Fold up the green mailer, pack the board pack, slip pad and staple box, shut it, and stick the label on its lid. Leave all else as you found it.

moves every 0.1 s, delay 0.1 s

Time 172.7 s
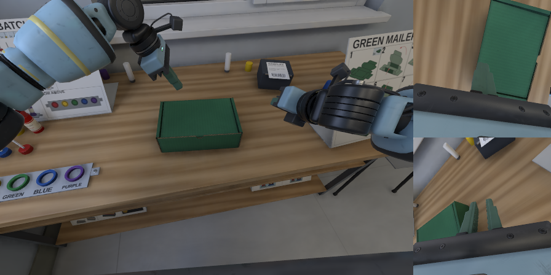C552 R553581346488561578589541481024e629548271 L481578359544590508509504401000e414543291

R530499521499523521500e505502493 L500501504500500498500
R528499523499523521500e502501497
R525499525499524521500e498503502 L500500500
R518500529499524521500
R512499532499523521500
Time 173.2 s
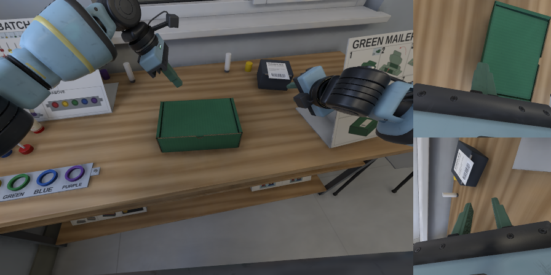C552 R568580359500560580551569448036e630550269 L481578361547588507509503400000e417544292

R506500534498523521500
R501501534498523521500
R496502534499521518500e474506524
R495502534500517515500e473505523
R495505533500510508500e475503520
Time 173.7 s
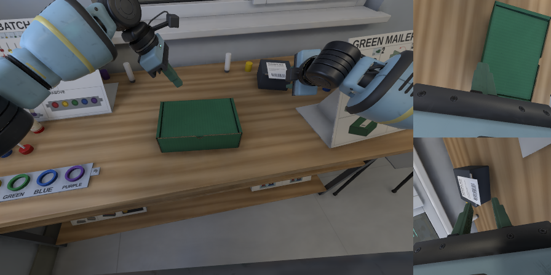C552 R569581377509564576499577436036e619554279 L481578361547588507509503400000e417544292

R495509531
R497511523
R500512514
R501508506
hold
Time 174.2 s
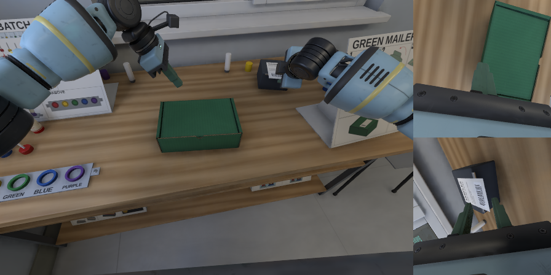C552 R568586389511565576491576436036e609557287 L481578361547588507509503400000e417544292

hold
R502503506500500500500
R505507512
R505510514
R503510513500500500486
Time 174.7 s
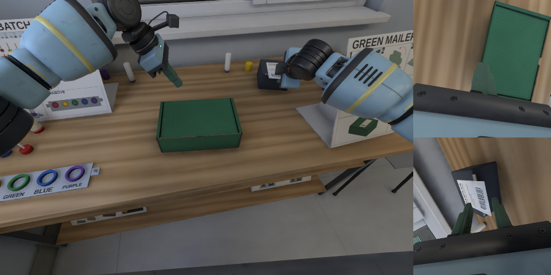C552 R570588393511565576491576436036e607557288 L481578361547588507509503400000e417544292

R501509511
R501506508
R501504507501500500477
hold
hold
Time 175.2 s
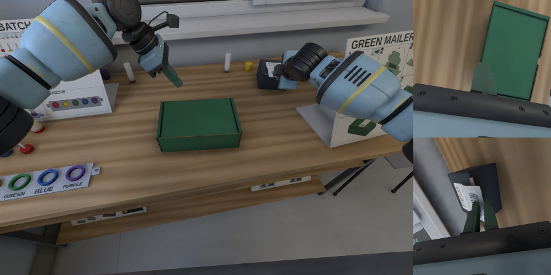C552 R570591396511565575491576436008e604559290 L481578361547588507509503400000e417544292

hold
R501504504
R501500504
R501496505
R502495508e495491505
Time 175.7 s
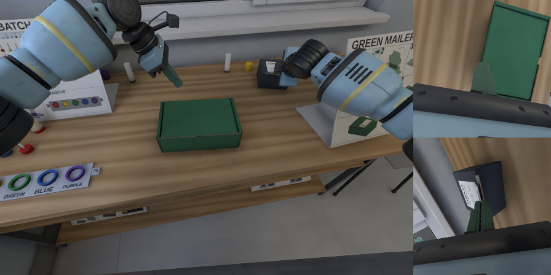C552 R570588398511563577491578438000e604558290 L481578361547588507509503400000e417544292

R502489511
R503477516
R503470518
R501469511
R499471505
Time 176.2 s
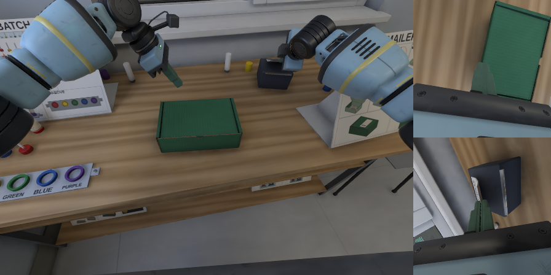C552 R571577404510564576491577436000e600552293 L481578361547588507509503400000e417544291

R494468499e496482505
R485465492
R473474480
R465489471500499500500
R462497466500497500500
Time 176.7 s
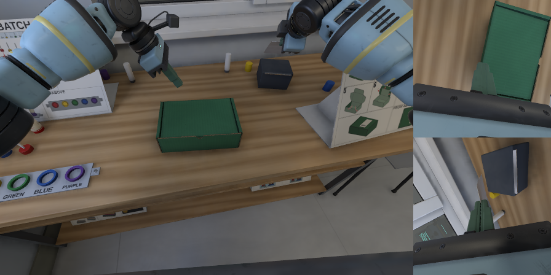C552 R563563399510564576491577436000e598545295 L481578361547588507509503400000e417544292

R462499465500496500500e506500497
R462500465500496500500
R462500465500496500500
R461500465499495500500
R461499466499495500500
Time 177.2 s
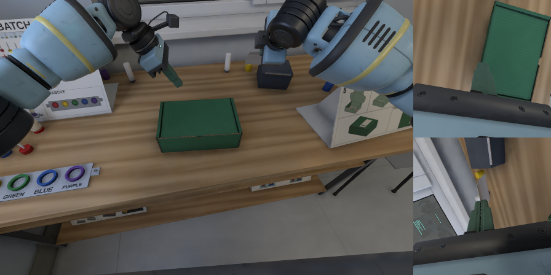C552 R542562380505564577496577436000e600546294 L481578361547588507509503400000e417544292

R461500465500496500500e489499505
R461500465500496500500e489498505
R461499465500495501500e485499506
R461500465499495500500e482500507
R462500466499495499500e478498508
